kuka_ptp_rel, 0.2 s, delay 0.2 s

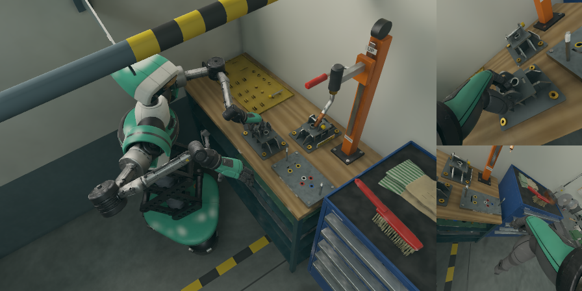R joints 53 113 -21 128 100 -64 30, 420 -355 278, 0 0 -100, 100 0 0, 96, tips 15 -12 123, 21 106 124, 4 106 125, -13 107 122, -28 104 102. L joints 96 25 -92 108 46 -101 109, 521 37 93, 7 1 -100, -87 -48 -6, 11, tips 15 -34 124, 24 -61 125, 6 -60 125, -10 -41 58, -22 -41 52. Torso joints 190. Base. Camera 503 -985 1217, -12 64 -76, 99 1 -15

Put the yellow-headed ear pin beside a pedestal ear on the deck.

R: PTP_REL {A1 -0.23, A2 -0.12, A3 -0.03, A4 0.00, A5 -0.22, A6 0.08, A7 0.10}
L: PTP_REL {A1 1.76, A2 -0.05, A3 1.91, A4 0.09, A5 2.15, A6 -1.64, A7 -1.24}
L: GRIP(12.0)
L: SET_little({little_x 0.5, little_y 0.2, little_z 1.2})
SET_torso({t1 0.9})
